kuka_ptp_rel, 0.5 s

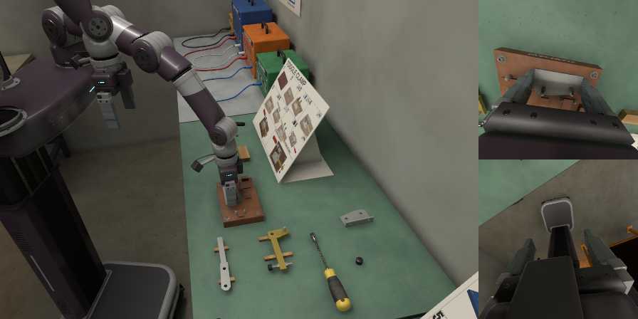R joints -33 0 27 124 0 29 33, 284 -43 341, 0 0 -100, 0 -100 0, 94. L joints -21 87 9 46 0 37 39, 532 9 38, 0 0 -100, -30 96 0, 84. Torso joints 927. Base. Camera 702 -782 758, -13 79 -59, 99 12 -6

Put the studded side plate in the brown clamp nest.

L: PTP_REL {A1 0.12, A2 -1.89, A3 0.59, A4 1.51, A5 0.10, A6 -0.14, A7 -0.23}
L: GRIP(94.0)
